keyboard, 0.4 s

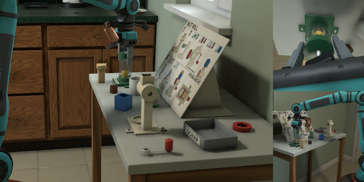R -35 440 1810, 0 100 0, 49 0 -87, 63. Camera 541, 1 30 95, 100 -3 0

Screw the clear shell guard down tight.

> x17
